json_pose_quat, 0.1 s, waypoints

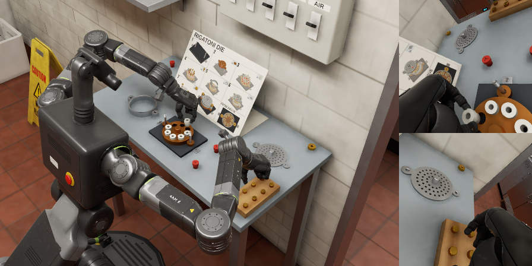R 441 -399 69, 0 0 -100, 95 -32 0, 37, tips 15 11 124, 15 82 126, 6 44 74, -10 40 66, -22 39 60. L 473 -15 75, 0 0 -100, -62 78 0, 10, tips 15 -27 124, 16 -61 126, 6 -45 63, -11 -42 56, -22 -42 51. Base. Camera -430 -1054 1245, 51 54 -67, 73 -68 0
{"right": {"position": [0.441, -0.399, 0.069], "rotation": [0.000, 0.813, 0.583, 0.002], "gripper": 0.037, "thumb": [0.015, 0.011, 0.124], "index": [0.015, 0.082, 0.126], "middle": [0.006, 0.044, 0.074], "ring": [-0.010, 0.040, 0.066], "little": [-0.022, 0.039, 0.060]}, "left": {"position": [0.473, -0.015, 0.075], "rotation": [0.000, -0.328, 0.945, 0.001], "gripper": 0.010, "thumb": [0.015, -0.027, 0.124], "index": [0.016, -0.061, 0.126], "middle": [0.006, -0.045, 0.063], "ring": [-0.011, -0.042, 0.056], "little": [-0.022, -0.042, 0.051]}, "base": [0.000, 0.000, 0.000]}

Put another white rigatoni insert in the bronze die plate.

{"right": {"position": [0.441, -0.398, 0.070], "rotation": [-0.001, 0.808, 0.589, 0.001], "gripper": 0.038, "thumb": [0.015, 0.010, 0.124], "index": [0.015, 0.083, 0.126], "middle": [0.006, 0.043, 0.074], "ring": [-0.010, 0.040, 0.065], "little": [-0.021, 0.039, 0.060]}, "left": {"position": [0.472, -0.020, 0.070], "rotation": [0.000, -0.329, 0.944, -0.001], "gripper": 0.000, "thumb": [0.017, -0.044, 0.119], "index": [0.018, -0.044, 0.120], "ring": [-0.010, -0.042, 0.056]}}
